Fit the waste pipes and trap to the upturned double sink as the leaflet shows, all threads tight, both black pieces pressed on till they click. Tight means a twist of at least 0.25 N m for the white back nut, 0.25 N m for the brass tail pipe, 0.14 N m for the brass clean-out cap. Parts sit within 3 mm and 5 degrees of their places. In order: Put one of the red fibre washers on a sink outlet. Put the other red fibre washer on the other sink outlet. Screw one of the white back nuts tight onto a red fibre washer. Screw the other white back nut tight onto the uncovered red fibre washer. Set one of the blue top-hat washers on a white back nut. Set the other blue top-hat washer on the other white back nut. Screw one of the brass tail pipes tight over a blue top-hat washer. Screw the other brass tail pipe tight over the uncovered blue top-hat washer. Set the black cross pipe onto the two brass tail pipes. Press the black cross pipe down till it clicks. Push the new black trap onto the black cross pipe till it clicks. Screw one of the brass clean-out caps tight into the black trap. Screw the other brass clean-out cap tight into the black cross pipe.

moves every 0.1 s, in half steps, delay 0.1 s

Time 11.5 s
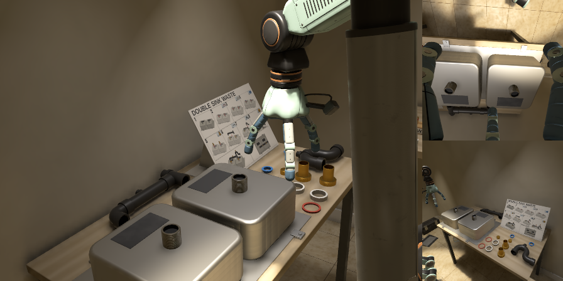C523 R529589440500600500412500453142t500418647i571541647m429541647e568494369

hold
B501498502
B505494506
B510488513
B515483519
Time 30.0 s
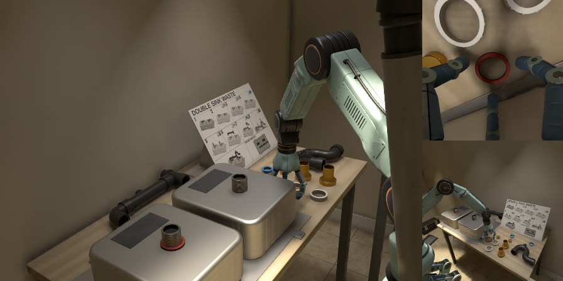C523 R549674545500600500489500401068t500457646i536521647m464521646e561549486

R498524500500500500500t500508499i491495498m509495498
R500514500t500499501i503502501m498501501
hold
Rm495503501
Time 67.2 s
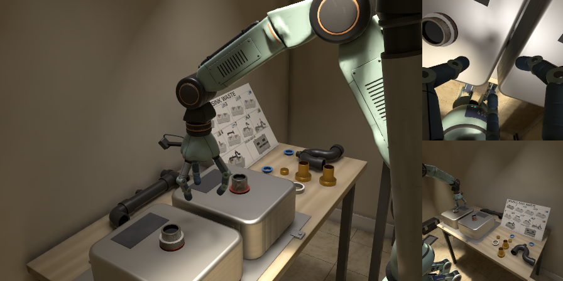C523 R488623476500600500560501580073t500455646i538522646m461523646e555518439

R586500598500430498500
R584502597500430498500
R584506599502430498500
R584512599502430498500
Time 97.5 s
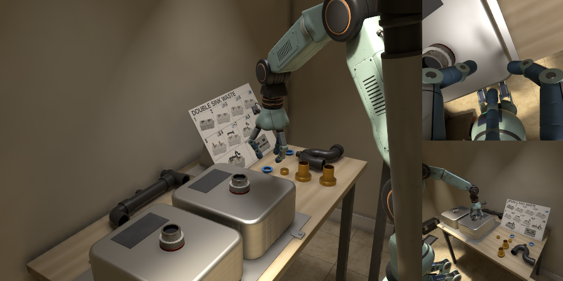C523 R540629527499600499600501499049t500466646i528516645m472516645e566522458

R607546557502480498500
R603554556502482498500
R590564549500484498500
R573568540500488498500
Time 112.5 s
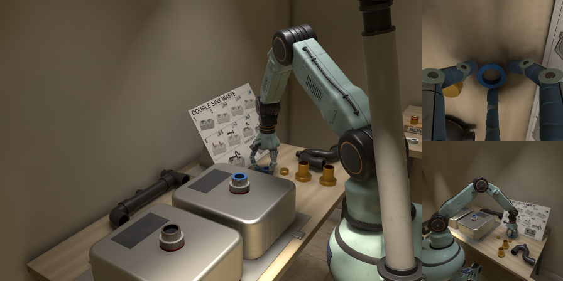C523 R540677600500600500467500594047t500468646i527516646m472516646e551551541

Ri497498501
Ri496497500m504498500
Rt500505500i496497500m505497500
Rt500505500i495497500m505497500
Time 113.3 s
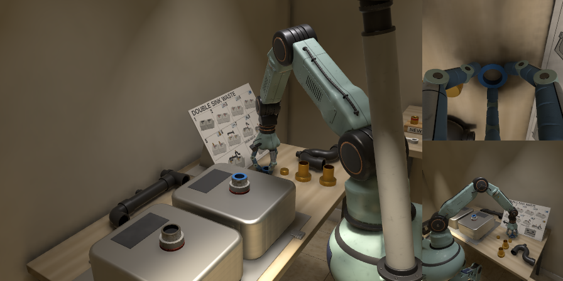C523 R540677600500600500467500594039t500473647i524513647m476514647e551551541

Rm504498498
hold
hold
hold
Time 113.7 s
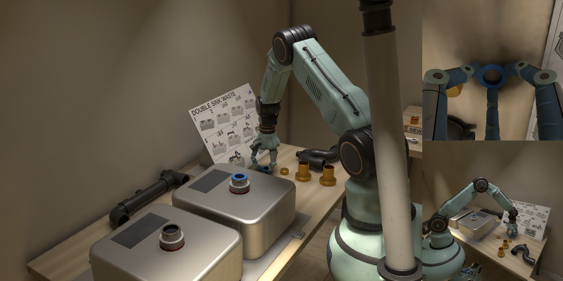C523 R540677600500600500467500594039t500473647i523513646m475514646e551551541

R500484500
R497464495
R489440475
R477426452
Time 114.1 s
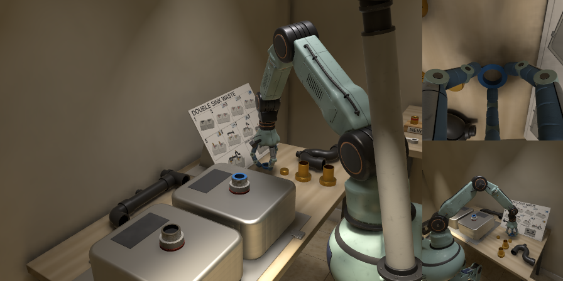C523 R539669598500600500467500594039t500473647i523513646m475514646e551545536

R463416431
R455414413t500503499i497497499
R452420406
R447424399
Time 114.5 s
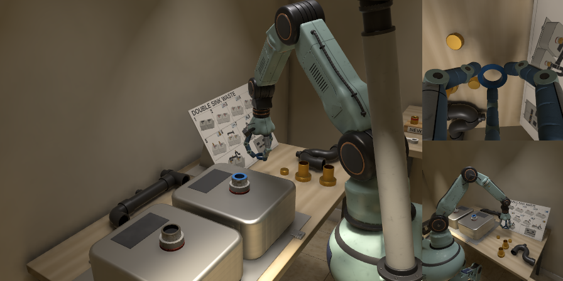C523 R530651580500600501467499594039t500473647i524513647m476514646e550529518

R446430397
R446434395
R445438391
R445444391
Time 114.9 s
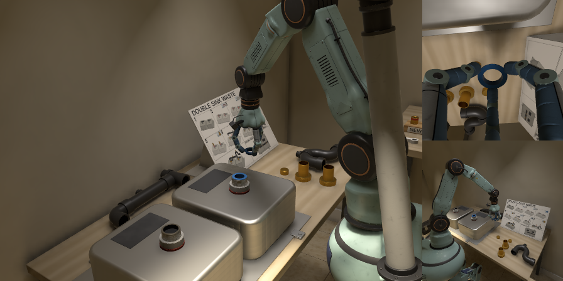C523 R520638560500600501467499594039t500473647i524513647m476514646e552520503

R442448388
R442454388
R440458387
R440464385
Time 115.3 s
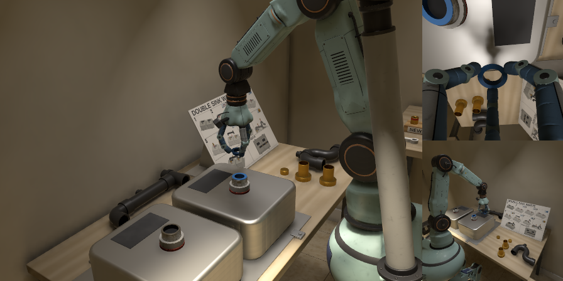C523 R506626532501600501467499594039t500473647i524513647m476514646e559512484

R439470381496500501500
R439474381
R437480381
R435486378
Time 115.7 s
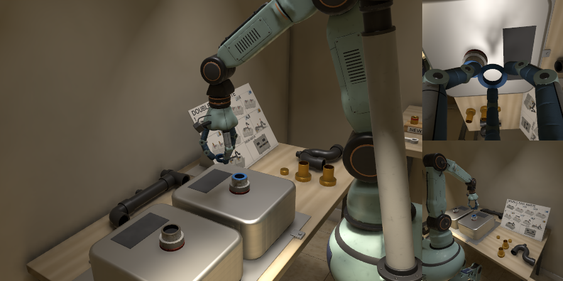C523 R493620506500600501467499594039t500473647i524513647m476514646e562511478

R437492381
R435498378i495499499
R437506381
R436512376
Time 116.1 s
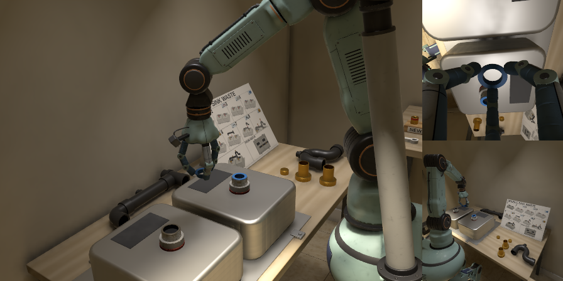C523 R480619480500600501467499594039t500473647i523514647m476514646e555513476

R437518379
R438524385
R449528404i496497498m504498499
R461532424
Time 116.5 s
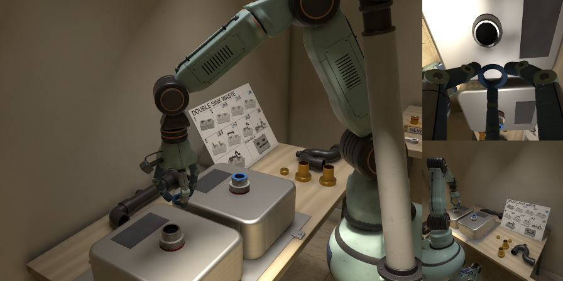C523 R469623458501600501467499594039t500473647i523514647m476514646e545516472

R476532456
R489528483
R496516497
R500506500
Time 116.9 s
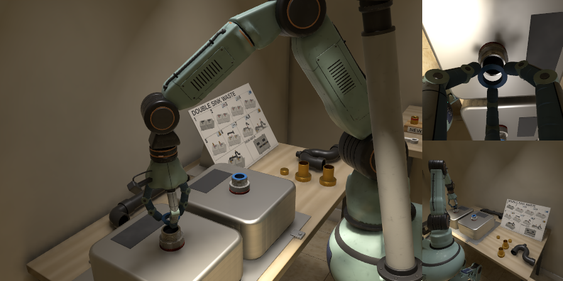C523 R465630450500600500467500594039t500473647i523513646m475514646e536521468

hold
hold
R498508498
R495518497
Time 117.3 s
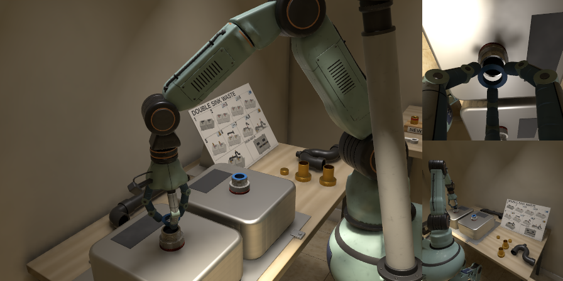C523 R465630450500600500467500594039t500473647i523513646m475514646e537521468

R496522497
R498518500
R500516500
R500514500i497498499m503498499
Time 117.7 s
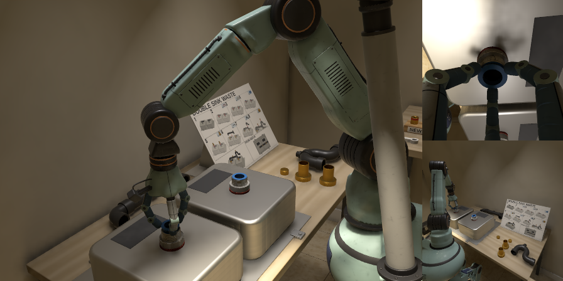C523 R464635449500600500467500594039t500473647i523513646m475514646e534522468

R500510500t500501500i499499500m501499500
Rt500499500i501501500m499501500
Rt500496500i503502500m497502500
Rt500495500i505503500m496503500
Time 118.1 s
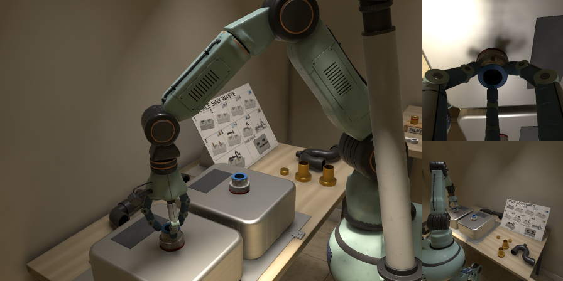C523 R464636450500600500467500594042t500471647i525514647m474515647e533523468

Rt500494500i505503500m495503500
Rm498502500
R500498500t500498500
R500484500
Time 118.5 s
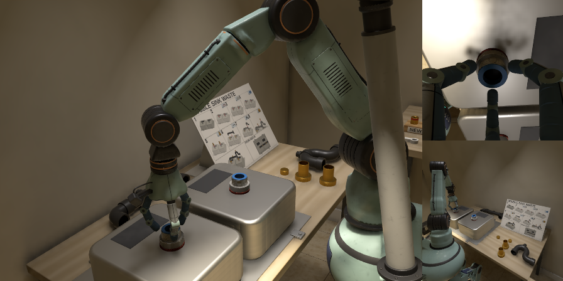C523 R464636450500600500467500594052t500466647i529517647m471517647e533523468

R503468505t500494500i505503500m495503500
R516460524500498500500t500489500i509506500m490505500
R531460547500496500500i509505500m491505500
R552466576500492500500
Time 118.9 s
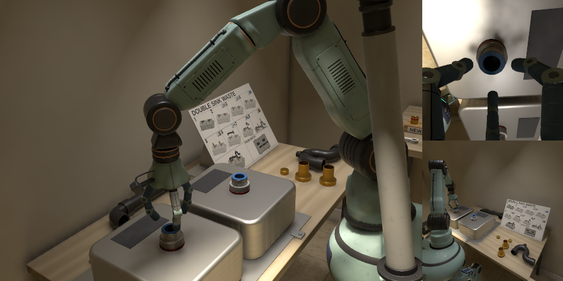C523 R468628455500600500465500594069t500457647i536521647m464521647e540519470

R567474600500488500500
R579482610502482498500
R581490611502476498500
R585496610502472498500
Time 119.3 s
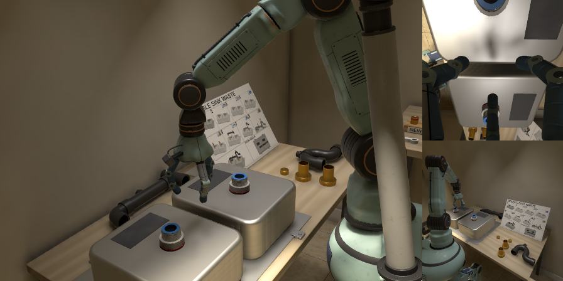C523 R481624475500600500456500590073t500455647i539522647m461522647e552513475

R587498610502470498500
R590500607502470498500
R593504605502470498500
R591508601502470498500
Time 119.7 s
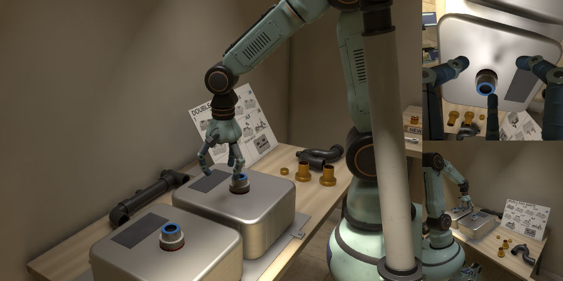C523 R501623498499600499437500578073t500455647i539522647m461523647e566510476

R595508602502470498500
R600510600502470498500
R600514596502470498500
R601516594502470498500
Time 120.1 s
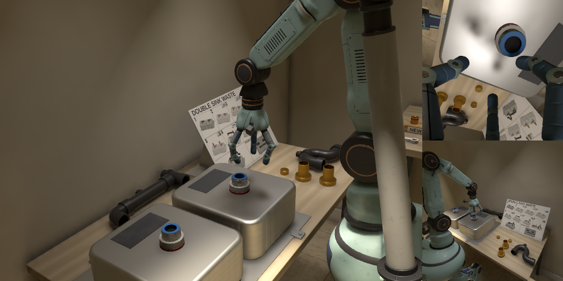C523 R524626522499600499419499559073t500455647i539522647m461523647e571509473

R605518593503468496500
R606522589503470496500
R606524587502470498500
R607526586502470498500
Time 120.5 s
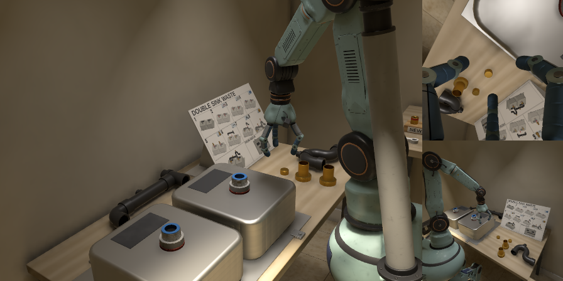C523 R547630542499600499408499539073t500455647i539522647m461523647e566510480

R612530582503470496500
R614536581503470496500
R613542577503472496500
R610550572502478498500
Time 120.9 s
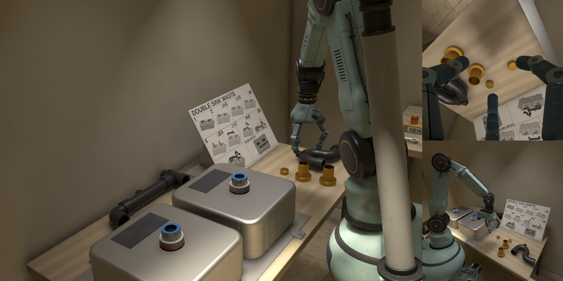C523 R568636557499600499402499520073t500455647i539522647m461523647e566512492

R606560569500482498500
R591572556501488496500
R569578541503494496500
R538564522
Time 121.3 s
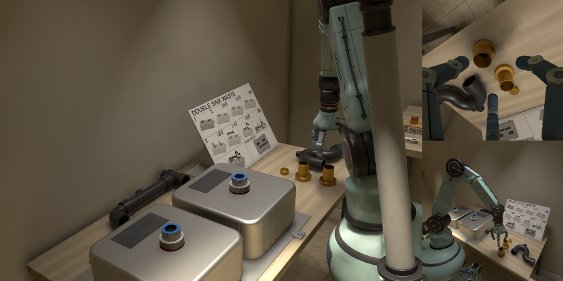C523 R590652571499600499400499509073t500455647i539522647m461523647e573522518

R514548509
R502526502
R500510500
hold
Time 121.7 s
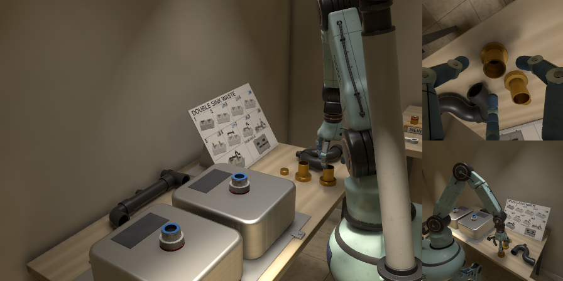C523 R591658572500600500400500509073t500455647i539522647m461523647e575526523

R500500500
R500502500
R496512497
R495528497
R496550497
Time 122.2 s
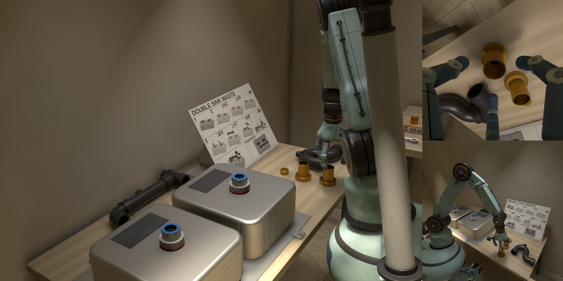C523 R591660572500600500400500509073t500455647i539522647m461523647e574527525

R498564498t500504500i497498500m503498500
R500562500t500508498i490495498m510494498
R500548500t500504500i497498500m503498500
R500532500500500500500t500510498i488493497m512493497
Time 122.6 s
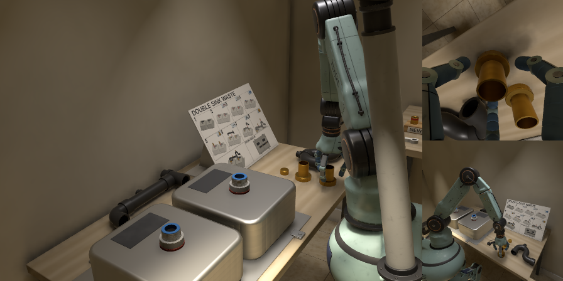C523 R591673572500600500400500509062t500460646i534519646m466520646e575534534

R500520500t500498501i503502501m497502501
R500508500i503502501m497502501
Rm494503501
hold
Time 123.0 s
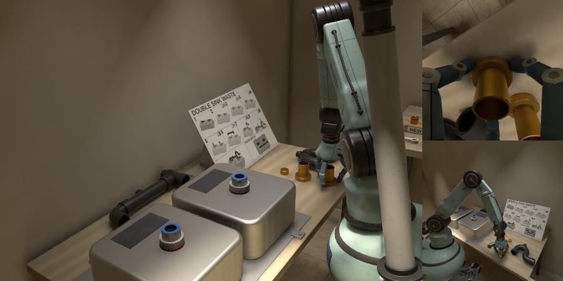C523 R591677572500600500400500508063t500460646i534520646m466520646e575536536

Rt500505500i496498500m504498500
Rt500505500m504498500
Rt500505500
Rt500505500i496497500m504498500
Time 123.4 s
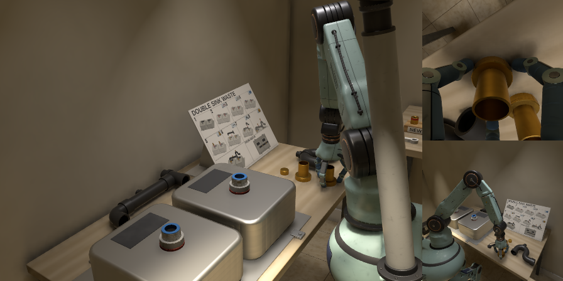C523 R591677572500600500400500508058t500463647i532518647m468519646e575536536

Rt500505500i496497500m504498500
Rt500499500i496497500m504498500
Rt500507498i491495497m508495498
Rt500519493i476486489m523486490
Rt500531486i464480479m535480480
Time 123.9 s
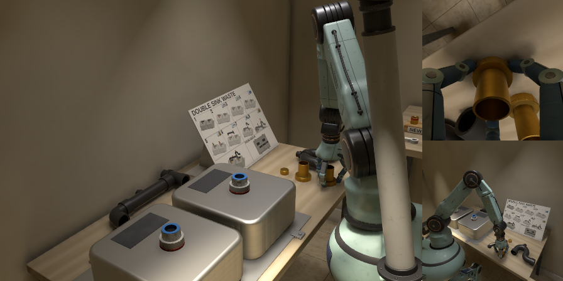C523 R591677572500600500400500508053t500465647i530517647m470517647e575536536

Rt500533484i462478476m538478476
Rt500532485i463478477m537479477
Rt500531486m538479477
Rt500530486i464477477
